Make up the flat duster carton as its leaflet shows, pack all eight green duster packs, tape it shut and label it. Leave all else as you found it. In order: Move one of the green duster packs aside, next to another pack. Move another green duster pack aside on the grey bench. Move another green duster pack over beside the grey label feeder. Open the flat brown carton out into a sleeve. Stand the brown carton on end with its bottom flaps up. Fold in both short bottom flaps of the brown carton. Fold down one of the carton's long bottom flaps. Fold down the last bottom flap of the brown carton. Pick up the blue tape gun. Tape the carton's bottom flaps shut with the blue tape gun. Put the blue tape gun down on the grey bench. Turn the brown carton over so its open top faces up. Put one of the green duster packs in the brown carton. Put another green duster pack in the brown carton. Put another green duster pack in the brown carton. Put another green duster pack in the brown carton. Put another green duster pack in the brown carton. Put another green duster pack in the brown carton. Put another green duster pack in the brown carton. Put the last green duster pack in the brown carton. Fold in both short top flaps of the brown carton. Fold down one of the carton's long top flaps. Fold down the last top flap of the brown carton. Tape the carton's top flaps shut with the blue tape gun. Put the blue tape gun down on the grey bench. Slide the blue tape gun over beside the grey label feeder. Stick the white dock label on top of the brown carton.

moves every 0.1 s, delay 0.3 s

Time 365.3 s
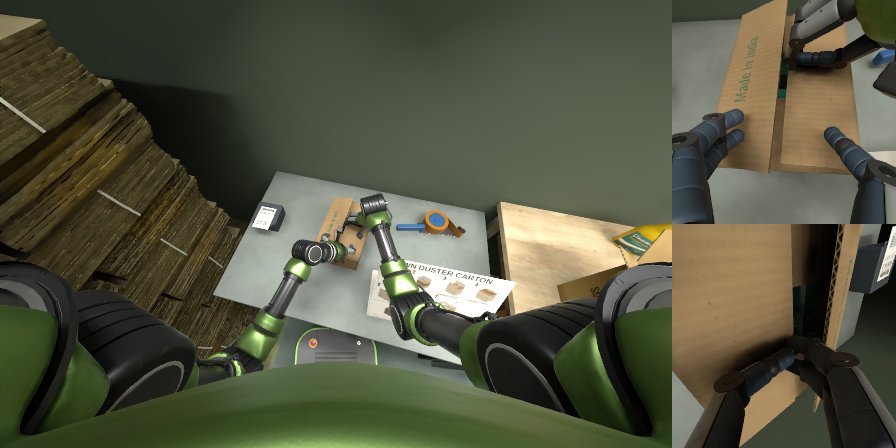C561 R518708371452579538423441525000t500502641i512512649m488505647e550653270 L504702344514576563594510467083t500552645i512451646m488451646e442656238 E500560

R506466497t500486503i500500497m500508500
R506468497t500482503i500507498m500513500 L499512499m500501502
Rt500484502m500513500 Lm500500501
Rt500491501i500507500 Lm500498501
hold
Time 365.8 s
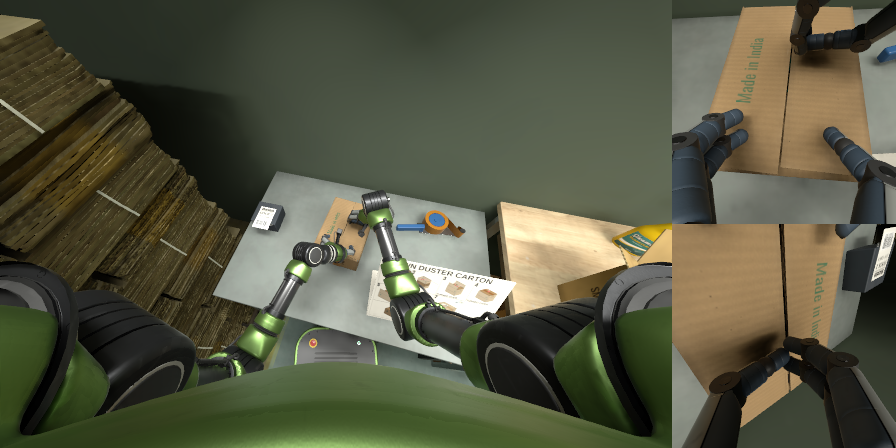C561 R519703370453580537423442526000t500497643i512508647m488505646e550653269 L503705345514576563594510467081t500551645i512450646m488455647e442656237 E500560

Lt500502501m500497501
Lm500496501
Lm500495500
Lt500503500m500494500
Lm500493500
Lm500492500
Lt500504500m500491500
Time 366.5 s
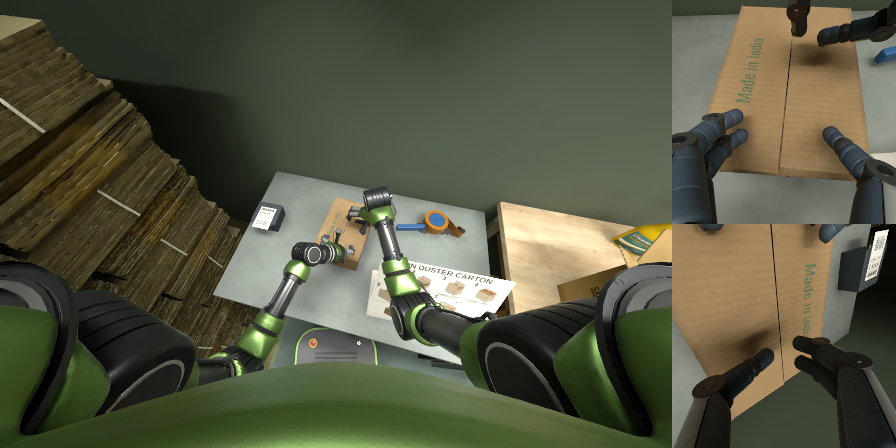C561 R520698370453580537422442525019t500481646i512517647m488518646e550653270 L503705345516576563594508467081t500550646i512450646m488454647e442656238 E500560

hold
R501500500 Lm500493499
Lt500504500
hold
R500500500
Lt500505500
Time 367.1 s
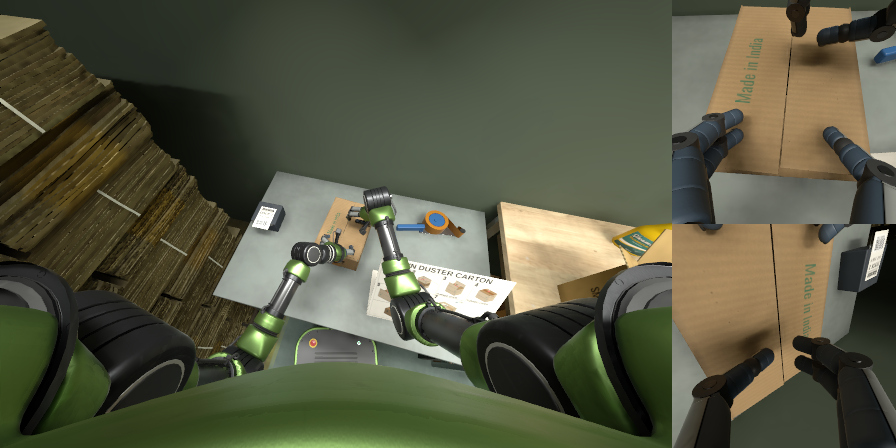C561 R520698370453580537422442525019t500481646i512518647m488518646e550653270 L503705345516576563594507467084t500551646i512450646m488449647e442656237 E500560

R502495509501506501500t500492500i500509500m500508500 Lm500497500
R506487524503516502500t500485500i500516500m500515500
R512477541506528505500i500514500 Lm500498500
R519469555507539507500
R527465561508548509500m500504500 Lm500499500
R534465561507553510500 Lt500505499
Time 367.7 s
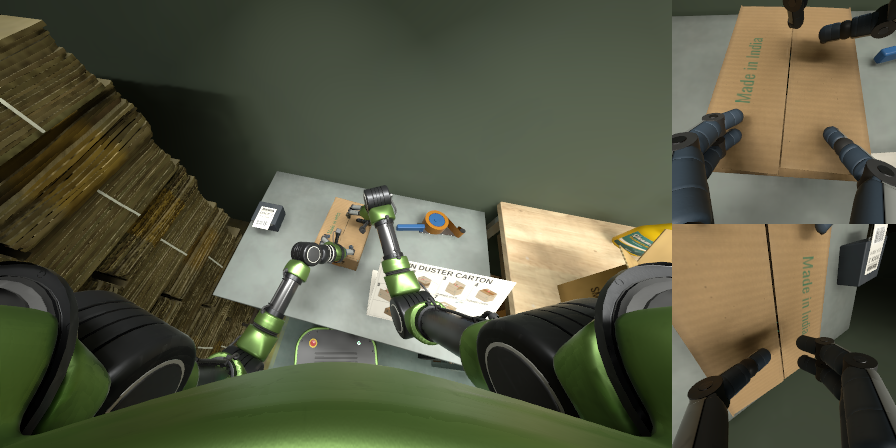C561 R520697372454579540424441529032t500474646i512524647m488524646e550653271 L503705345516576563594507467085t500551646i512450646m488448646e442656238 E500560

R539469554506555510500
R544474546505556510500 Lm500499500
R547481535504557510500 Lt500505500m500499500
R550488525503557510500 Lm500500501
R551496515502557510500
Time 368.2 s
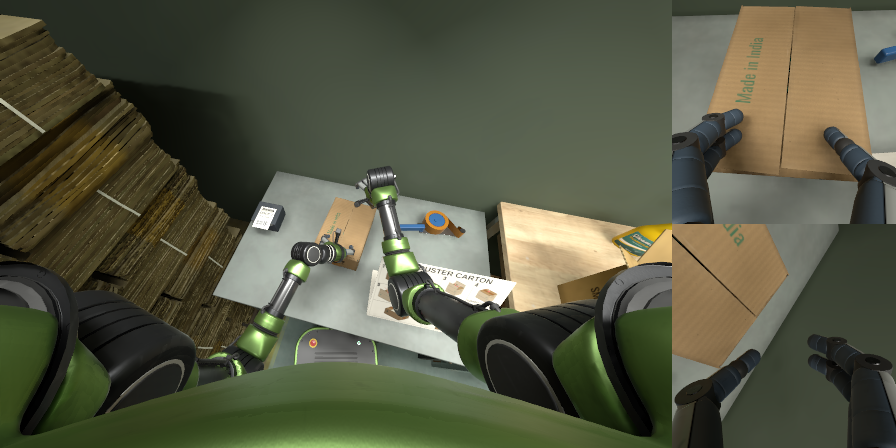C561 R529686393476571566454432557049t500466646i512533647m488533646e549648284 L503705345516576563594508467085t500551645i512450646m488448646e442656237 E500560

R552503506501557510500
R551510498500557511500
R551516491500556512500 Lm500501500
R549523484500556513500
R547528478500556514500
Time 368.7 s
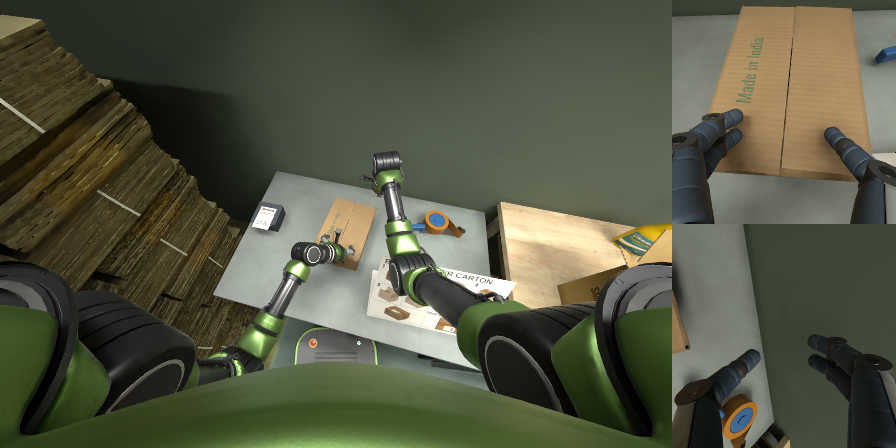C561 R549680405521568571514426566049t500466646i512533647m488533646e550642294 L503705345516576563594508467085t500552645i512450646m488448647e442656237 E500560

R544532474500556515500
R540535470500555516500
R536537469501555517500
R532538468502554518500 Lm500502501
R528538470502554520500 Lt500505501
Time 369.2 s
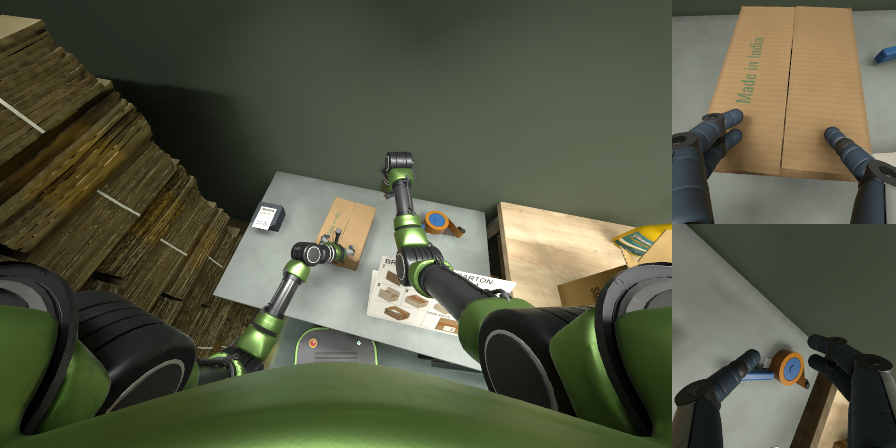C561 R571689399555576536571435528049t500466646i512533647m488533646e555640298 L503705345516576563594508467085t500552645i512450646m488448646e442656237 E500560

R525537471503553521500
R522535474504553522500
R519533478505553523500 Lt500505500m500503501
R517530482505552524500 Lt500504499m500502500
R516527486506552524500 Lt500498499i500503500m500504500
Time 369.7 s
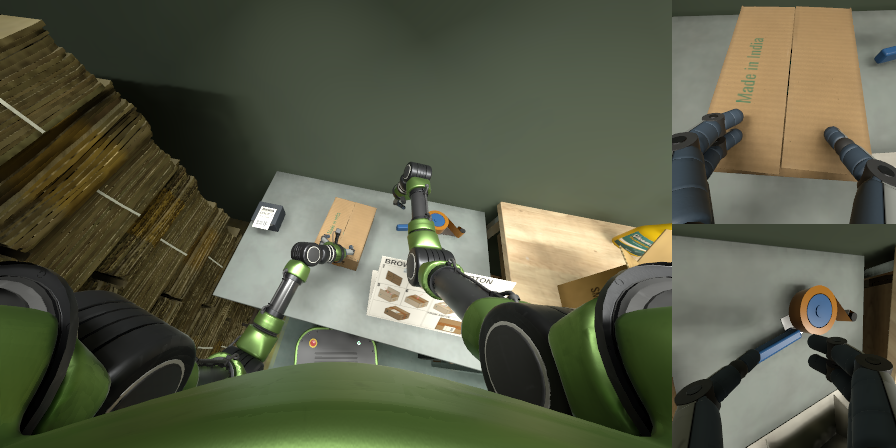C561 R583704386546589499584456468050t500466646i512533647m488533646e562641296 L503705345516576563594508467085t500552646i512450646m488448647e442656237 E500560

R517523490507551525500 Lt500494499i500506500m500506500
R518518494508551525500 Lt500492500m500508500
R519513497509547524500 Lt500494501i500502501m500507501
R518509500508541521500 Lt500497501i500499501m500506501
R514505501507530516500 Lt500498501i500497501m500505501
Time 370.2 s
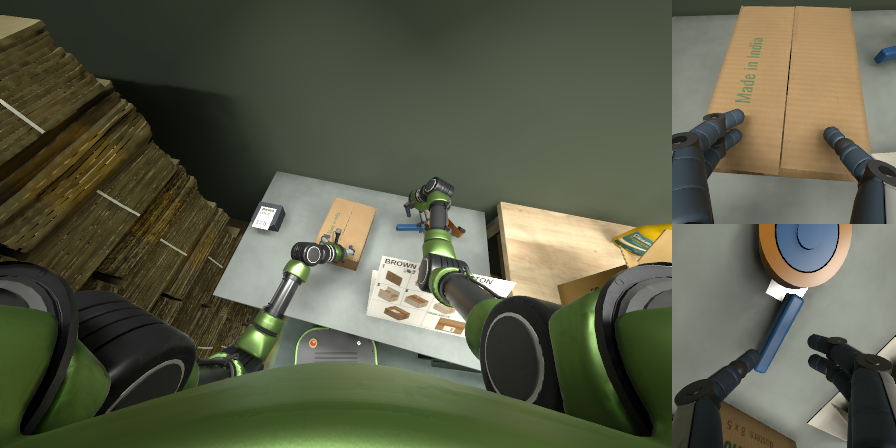C561 R589716379508598485550483415050t500466646i512533647m488533646e569643291 L503705345516576563594508467083t500551645i512452646m488447646e441656237 E500560

R508502501504518509500 Lt500499501i500497500
Lt500500501m500504500
hold
R500500500
Lt500501500i500499500m500503501
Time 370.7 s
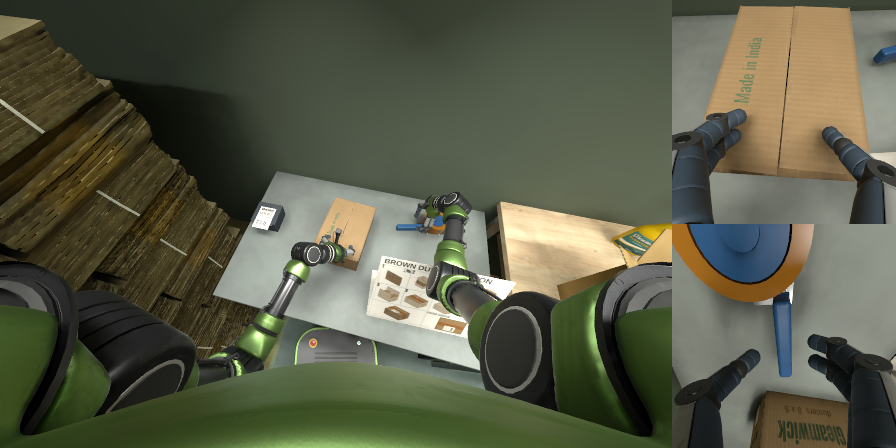C561 R594720379478597498505499400050t500466646i512533647m488533646e574645286 L503705345516576563594508467082t500550645i512453647m488447646e441656237 E500560

R500500500500500500500
hold
R499506499t500502500i500498500m500499500
R499517499t500506499i500495499m500496500
R499528499t500502499i500498499m500499500 Lm500502500
R499534500501499500500t500506499i500495499m500495500
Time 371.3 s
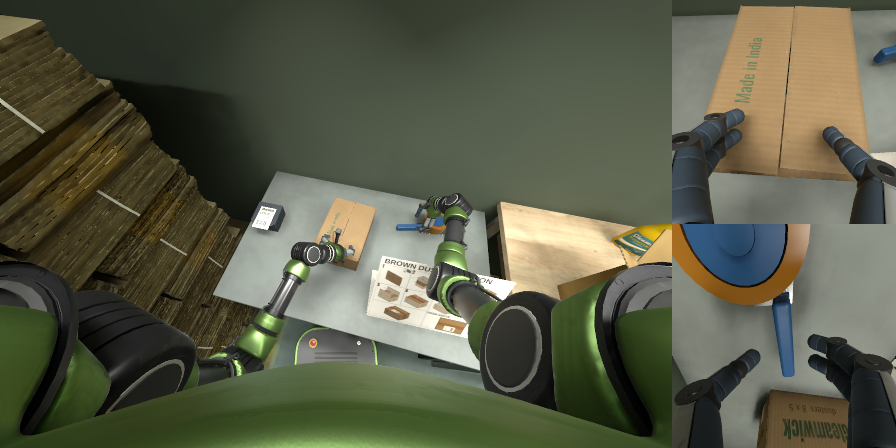C561 R595720379476597499501500400050t500466646i512533647m488533646e574645286 L503705345516576563594508466083t500550646i512451647m488448646e441656237 E500560

R499531500t500500501i500499500m500498500
Rt500504500i500497500m500497500
Rt500498501i500501501m500500501
R500503499m500501500
R499501499t500504500i500496500m500495500
